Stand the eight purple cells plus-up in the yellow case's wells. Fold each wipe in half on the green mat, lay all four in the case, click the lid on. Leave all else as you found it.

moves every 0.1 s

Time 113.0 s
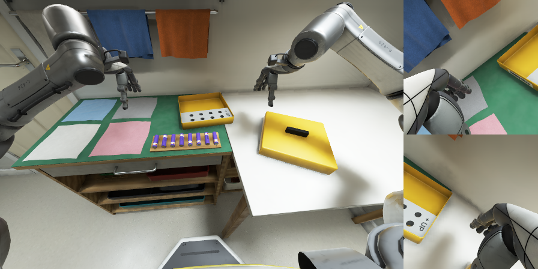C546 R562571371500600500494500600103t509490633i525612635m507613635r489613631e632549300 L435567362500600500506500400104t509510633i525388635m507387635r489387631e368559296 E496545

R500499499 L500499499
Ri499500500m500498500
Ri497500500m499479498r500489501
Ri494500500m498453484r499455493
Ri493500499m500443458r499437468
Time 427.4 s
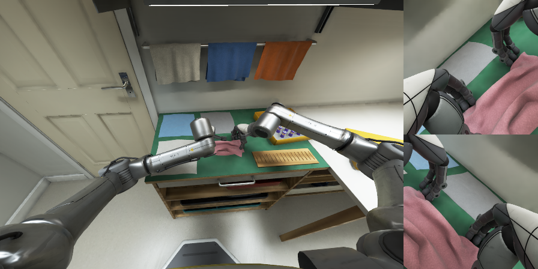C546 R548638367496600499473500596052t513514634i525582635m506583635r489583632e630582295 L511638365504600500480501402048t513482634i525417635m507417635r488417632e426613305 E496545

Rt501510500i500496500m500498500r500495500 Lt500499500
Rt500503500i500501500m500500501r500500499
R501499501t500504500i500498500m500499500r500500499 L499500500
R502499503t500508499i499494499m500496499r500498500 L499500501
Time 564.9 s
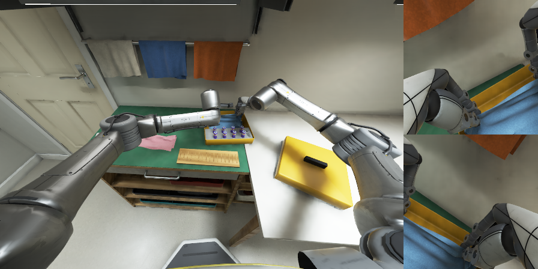C546 R553621406489598518498482598000t518547634i526558637m507557636r489552631e618581308 L516621405509598518506517402000t518454635i525444636m507445636r489449631e435578324 E496545

R499510512502500500500t502520491i496484493m499492496 L500510512503500500500t505465482m499512494
R499510511503500500500t503524489i495482492m499491495 L499511511503500500500t505464482
R499511510t502522490i495483493m499491496 L498511509t505464482m497513493
R499511509502500500500t501514495i496488496m500494498 L498511508502500500500t504467484i493520491m497512494
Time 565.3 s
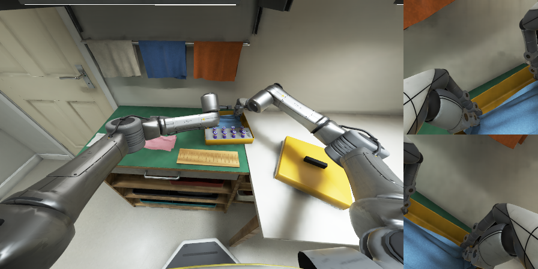C546 R553626412489597520498480598000t518547634i527557637m506557636r489552631e615584309 L516626410509597521506520402000t518454635i527445636m509445637r489449631e438581324 E496545

R499511508t501514494m500494497 L499512507t504470486i493518492m497511494
R499512506t501514494 L499512507t504469485i493519491
R499511505502500500500t501515494i496488495m500494497 L499511506501500500500t504466483i492520490m497513493
R499510504t502516494 L499509504502500500500t505464482i491520490
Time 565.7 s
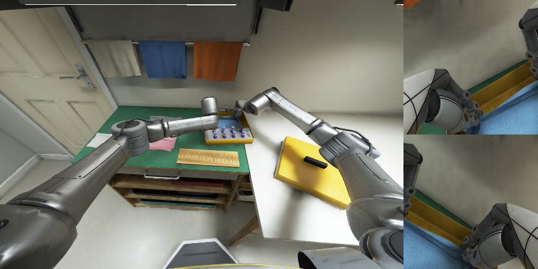C546 R553632415489597521498478598000t518546634i526557636m506556636r489552631e613586310 L516632414509597522505521402000t518454635i528446636m508444637r489449631e441583323 E496545

R499505502t501516494 L498505502t504467484i492519491m498512493
Rt501515494 L498501500t503471487i493518492m499512494
Rt501515494 L499500499500500499500t502479491i494514494m499509495
Rt501515494 L499499498t502483493i496514494m498508496
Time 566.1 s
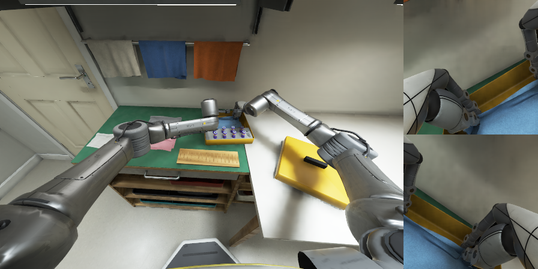C546 R553633416489597522498478597000t518546634i526557636m506556636r489552631e612587310 L516633415509597523506523403000t518454635i525443637m508444637r489449631e442584322 E496545

Rt501515494 Lt502482493i497515494
Rt501515494 Lt502482493
Rt501515494 Lt502482493
Rt501515494 Lt502482493
R499500499t501515494 L499500499t502482493
R499502499499500500500t501515494 L499502499t502482493
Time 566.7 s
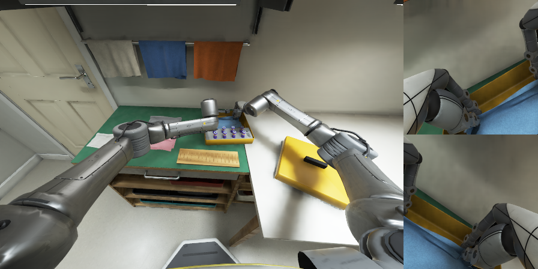C546 R553633416489597522498477597000t518546634i526557636m506556636r489552631e612587310 L516633415509597523506522403000t518454635i526444636m506444637r489449631e442584322 E496545

R500504499t501515494 L498504499499500500500t502482493e503498500
R500504499499500500500t501515494 L498505499t502482493
R500503498t501513495i497489496m500495497 L498503498499500500500t502483494i496512495m500507496r500499500
R500501496t500506497i498495497m500499498r500504500 L499501496499500500500t501492497i498505498m500502498r500495500
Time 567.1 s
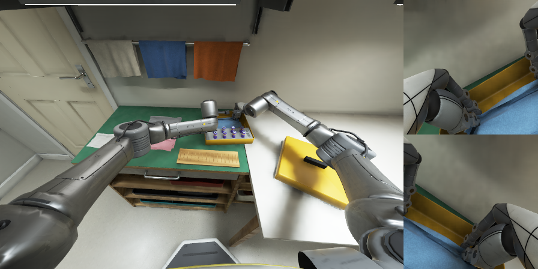C546 R553636416489597521498479598000t518546634i526557637m506556636r489552631e611588310 L516636414509597522506521402000t518454635i526444636m506444637r489449631e442584322 E496545

R500498495499500499500t500499500i499499499m500501499r500506500 L499498495t500498499i498502499m500500499
R499497495t499492501i499504499m500505500r500511500 L499497495499500500500t499505500i499494500m500496499r500492500
R499497495t499494501i499501499m500503500r500505500 L499497495t500501500i499500499m500499499r500497500
R499497494t499493500i499504499m500505500r500505500 L499497495t499504499i499498498m500496499r500496500
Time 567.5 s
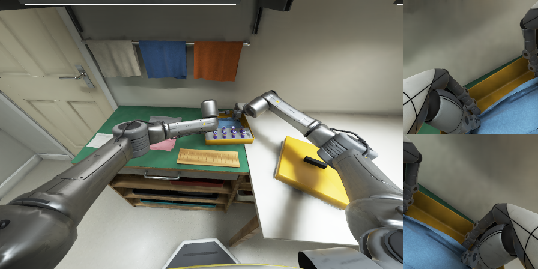C546 R553635414490597520497480598003t517541634i525560635m506560635r489561631e612587310 L516635413509597520506520402000t517457635i525441636m506442636r489441631e441584322 E496545

R499497495499500500500t500498500i500502500m500502500r500501500 L500498494t500502500i500500499m500499500r500499500
R499497495t499496500i500505500m500505500r500505500 L500498494499500500500t499505500i500496500m500496500r500495500
R499498496t499494500i500507500m500507500r500507500 Lt499507500i500493501m500493500r500493500
R499500497t498491500i500509500m500509500r500510500 L499500498t499509500i500490501m500490500r500490500
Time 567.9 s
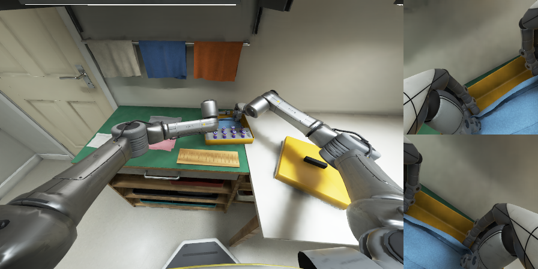C546 R553635413490598519498481598013t516536634i525565635m506566635r489566631e613587309 L516635411509598520506519402008t516462635i525437635m506437635r488436631e441584322 E496545

R499501498499500500500t498490500i500510500m500510500r500510500 L500501498t498510499i500489500m500489500r500490500
R499502499 L500502498499500500500t498509500i500491500m500491500r500491500
R499501499499500500500 L499501499i500494500r500494500
R499501499 L499501499
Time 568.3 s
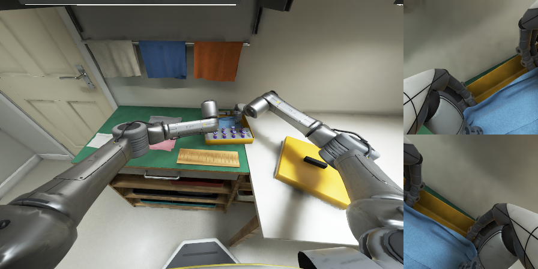C546 R553636413489598518498482598032t515527634i525575635m506576635r489576631e613587309 L516636411509598518506518402031t515473634i525425636m506425635r488425631e441585322 E496545

R499501499 L499501499499500499500t500502500
Rt500499500
L499500499500500500500
Rt500498500 L499500499t500503500
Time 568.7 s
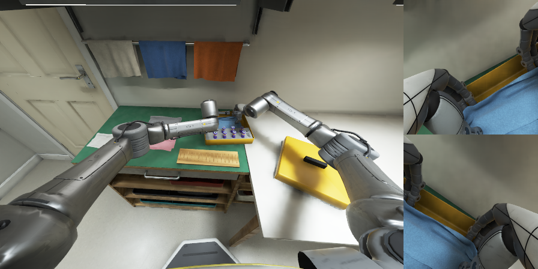C546 R553636413489598517497482598032t515527634i525575635m506576635r489576631e613587310 L516636411509598518506517402032t515473634i525424636m506425635r488424631e441585322 E496545

hold
Rt499496500i500502500m500502500r500502500 Lt499506500i500498500m500497500r500498500
R500500498500500500500t499495500 L500500498t499506500
Rt499493500i500503500m500503500r500503500 L501500497t499507501i500497500m500497500r500497500
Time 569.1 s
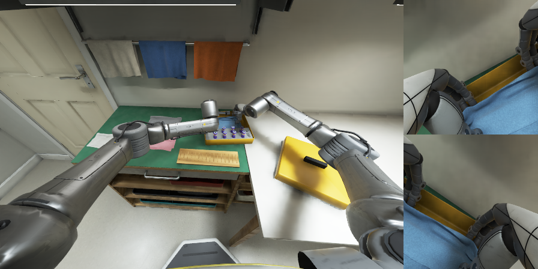C546 R553636412489598517497483598036t514525634i525577635m506578635r489578631e613587309 L516636411509598518506517402037t514476633i525423636m506422635r488422631e442585322 E496545

R501500497 L501499496499500500500t499508501i500497500m500497500r500497500
R501500497499500500500t499493501i500503500m500503500r500503500 L501500496t499508501i500497500m500497500r500497500
R501500497t499494501 L501500496t498510500i500496500m500496500r500496500
Rt499493501i500503500m500503500r500503500 L501500496t499507500i500498500m500498500r500498500
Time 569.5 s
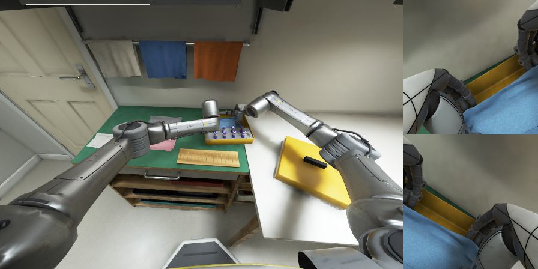C546 R553636412489598516498484599044t514520634i525580635m506581635r489581631e613587309 L517636410509598517506516401048t513482634i525418636m506418635r488418631e442585322 E496545

R501500497t499494500 L500500496499500499500t499509500i500496500m500496500r500496500
R501500497t499493500i500503500m500503500r500503500 L500500496m500498500
R501500497t499494500 L501500496t499508500i500495500m500495500r500495500
R500500497t499494500i500503500m500503500r500503500 L501500496500500500500i500497500m500497500r500497500
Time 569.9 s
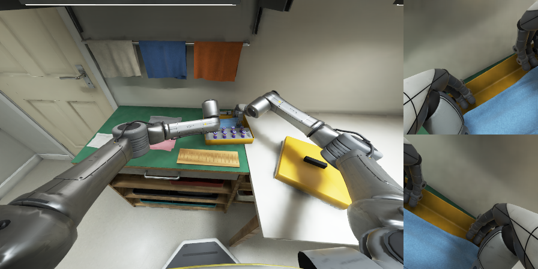C546 R554636411489598516498484599053t513515634i525584635m506584635r489584631e614587309 L518636409510598515506515401059t512489634i525414636m506413635r488413631e441585322 E496545

R500501497t499495500 L501500496t499507499i500495500m500495500r500495500
R501501497t499494500i500504500m500503500r500503500 L500500496499500500500i500497500m500497500r500497500
R501500497499500500500 L501500497t499507500i500495500m500495500r500495500
R500501497r500502500 L501500497t499505500m500497500
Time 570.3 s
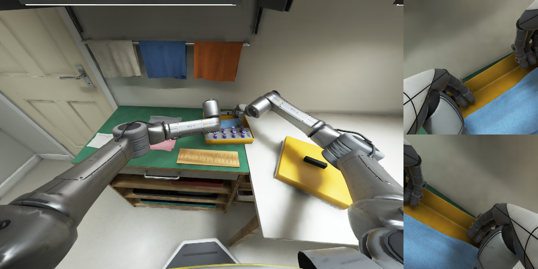C546 R554636411489598515498485599060t512511634i525588635m506587635r489587631e614587308 L518636408510599514506514401070t511495634i525408636m507408635r488408631e442585322 E496545

hold
Rt500499500 Lt500501500
Lt500500501
Rt500499500 L499500499t500499500
R500500498t500498500i500502500m500503500r500502500 Li500499500m500499500r500499500
R499500497 L500500498500500500500t500499500
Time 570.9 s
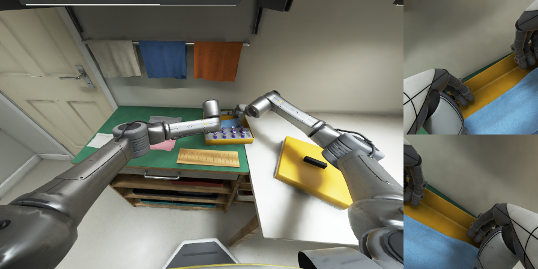C546 R554636410489598515498485599061t512511634i525588635m506588635r489589631e614586308 L518636407510599514506514401071t511494634i525407636m507407635r488406631e442585322 E496545

R499500497499500500500t499496500i500504500m500504500r500504500e497505500 L500500497499500500500t500500501i500498500m500498500r500498500
R499500497t499495500 L501500497499500500500t500500501
R499500496498500499500i500503500m500502500r500503500 L501500497499500500500t500502500i500498500m500498500r500498500
R498500496t499494499i500503500m500503500r500503500 L501501497499500500500
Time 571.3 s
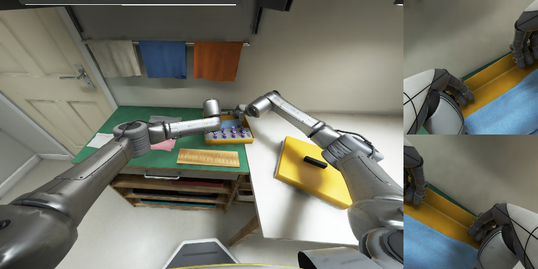C546 R554636409489599513498487599068t512508634i525592635m507592635r488593631e614587308 L519636407510599512506512401072t511493634i525405636m507405635r488404631e442584322 E496545

R498500497499500500500 L500500497499500500500
Lt500502499
hold
Rt500499500
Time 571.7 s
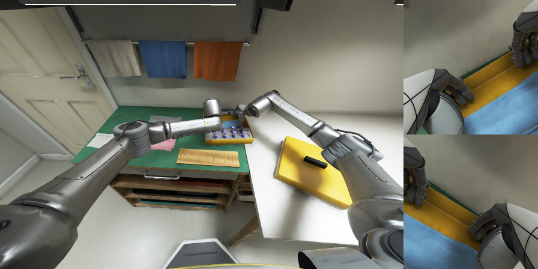C546 R554636409489599512498488599074t511504633i525594635m507594635r488595631e614587308 L519636406510599511506510401074t511494633i525404636m507405635r488404631e442584322 E496545

Rt500500501
Rt500501501
R499498499 L499498499
R499495499t500501500 L499495499
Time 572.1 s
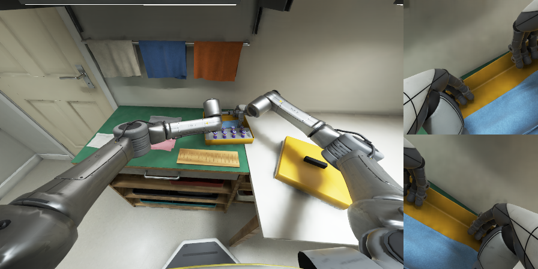C546 R554636409489599512498488599073t511505634i525594635m507594635r488595631e614587308 L519636406510599511506511401074t511495633i525404636m507405635r488404631e442584322 E496545

R499491499t500501500 L499491499t500499501
R499488499t500502500 L499487499
R499485498 L499484499e500490503
R499481498 L499480499e500487504
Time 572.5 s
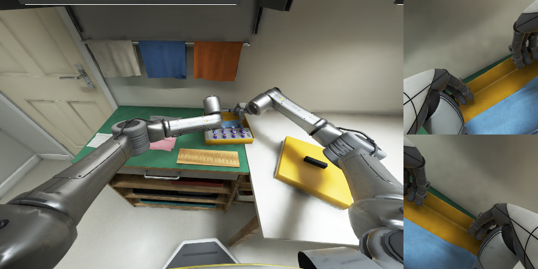C546 R554632408489599512498488599071t511507634i525594635m507594635r488595631e615585309 L519632406510599511506511401073t511494634i525404636m507405635r488404631e441582323 E496545

R499478499 L499477498
R499477499 L498477498
R496478497499500500500t500502500i500496500m500497500r500497500 L494478497499500500500t500499500i500502500m500503500r500503500
R491478494498500500500t501504500i500495500m500495500r500495500 L487479495498500500500t501497500i500504500m500505500r500505500
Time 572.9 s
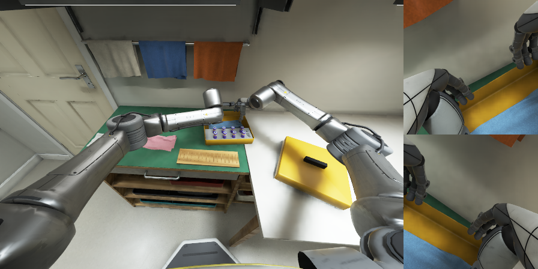C546 R553623408489599512498488599070t511507634i525594635m507594635r488594631e616581310 L518623406509599511506510401073t511494634i525405636m507405635r488404631e439577325 E496545

R487478492497500499500t501507500i500494500m500495500r500495500 L483480493497500499500t501494500i500506500m500508500r500508500
R485480490496500499500t501504500i500494500m500495500r500495500 L481481492497500500500t501491500i500508500m500505500r500505500
R485482490496500500500t501505500i500495500m500495500r500495500 L483483492497500500500t502490500i500510500m500505500r500505500
R489487492497500500500i500495500m500495500r500495500 L486486494t501497500i500504500m500505500r500505500e487491501
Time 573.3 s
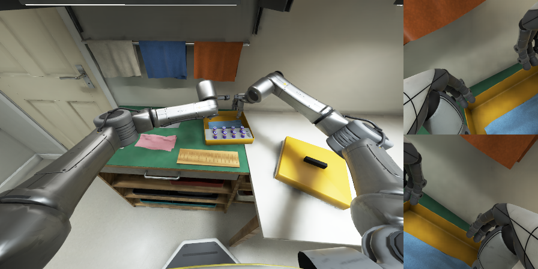C546 R548616405490599507498493600057t512513634i525586635m506587635r488587631e615576312 L512615403510599507506507400055t513485634i525414636m507413635r488412631e432574325 E496545

R493491495498500500500t501504500i500496500m500495500r500495500 L491491495498500500500t500497500i500504500m500505500r500505500
R496495497t501504500 Lt500499500m500501500r500504500
Rt500499500i500500501m500500501 Lt501488498i499508498m500502499
Rt500507500i500496500m500498500 L499499499t500499500i500501500m500501500
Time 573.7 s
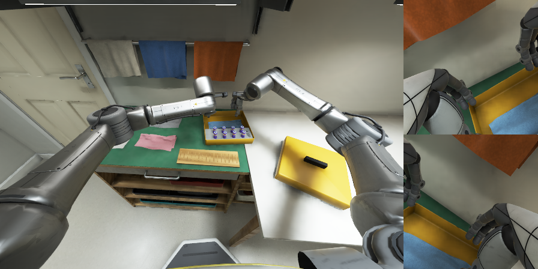C546 R546613403489599505498495600049t513517634i525582636m506583636r489582631e614575313 L509613402510599506506505400045t514480634i525420635m506417635r488417631e429572325 E496545

Rt500501500i500499500m500499500 Lt500495500i500502500m500502500
Rt500503499i500498499m500498499 Lt499503501i500497501m500500501
R499499499t500499500i500502500m500501500 L499499499i500498500
R502503502m500501500 L502502502
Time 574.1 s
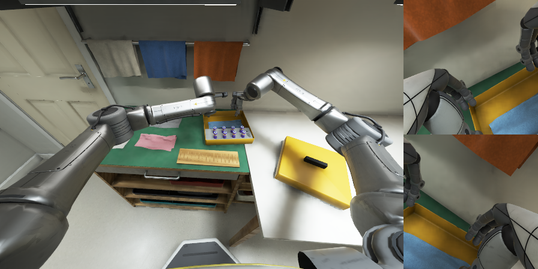C546 R546613403489599505498495600044t514520634i525580635m506581635r489582631e614575313 L509613402510599506506505400044t514479634i525419636m506418636r488418631e429572325 E496545

R506507505500499500500 L507507505500499500500
R510511509 L511511508
R512514512500498500500 L514514509500498500500
R512517512 L513516509
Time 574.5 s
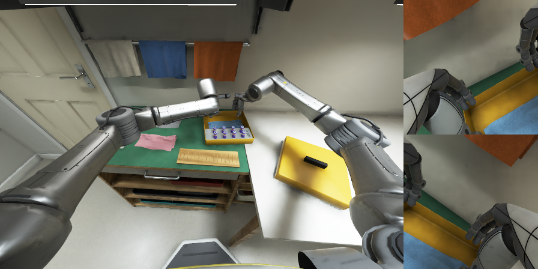C546 R550618407489599504496495600046t513519634i525582635m506582635r489582631e613577313 L514618405510599505507504400045t514480634i525418635m506418636r488418631e436573325 E496545

R511518510500498500500e494512500 L512518508501498500500
R507519506e493515500 L507520505
R503521502e494513500 L503522501
R500522500e495512499 L500523499
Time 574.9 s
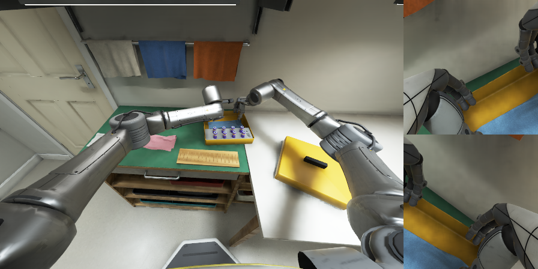C546 R554627411489599503494496600046t513519634i525582635m506582635r489582631e612581312 L517626408509599505509505401045t514480634i525418635m506418636r488418631e443577324 E496545

R499521499 L499522499500500499500
R499517499 L498517499
R499512499 L499511499
R499507499 L500507498
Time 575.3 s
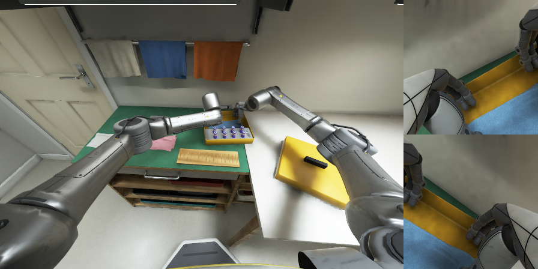C546 R554634411489599504494496600046t513519634i525582635m506582635r489582631e611585312 L517634408510599505509504401045t514480634i525418635m506418636r488418631e444581323 E496545

R499505498 L499506498
R499504499 L499505498
R499504499 L499505499
hold
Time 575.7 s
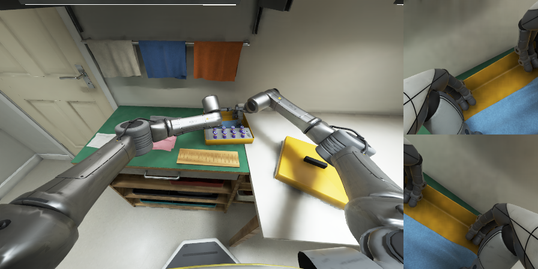C546 R554637411489599504494495600046t513519634i525582635m506582635r489582631e611586311 L517637408510599505509504401045t514480634i525418635m506418636r488418631e445583323 E496545

hold
R499500499
R499500499
Rt500502500i500498500m500499500r500498500 Lt500498500i500501500m500502500r500501500
R500500498t500503500r500496500 L499501498501500500500t500496500r500504500
